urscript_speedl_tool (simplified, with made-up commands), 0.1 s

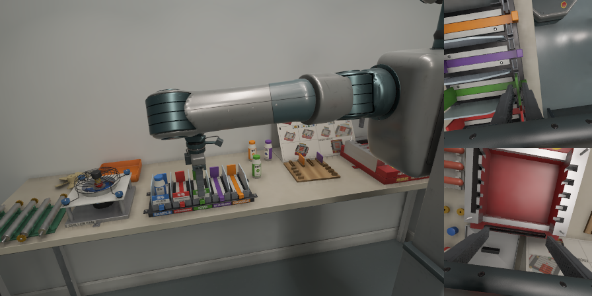R 737 432 1274, 0 100 0, -98 0 -18, 128. L -110 529 874, 1 100 -1, 18 -1 -98, 20. Base. Camera 601, -2 38 93, 100 6 0

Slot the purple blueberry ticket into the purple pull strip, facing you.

right: speedl(in_tool([0.000, 0.000, 0.000, 0.00, 0.00, 0.00]), a=5)
right: rq_move(0)
left: speedl(in_tool([-0.003, 0.001, -0.057, 0.00, 0.00, 0.00]), a=5)
left: rq_move(216)
set_base([0.000, 0.000, 0.00])
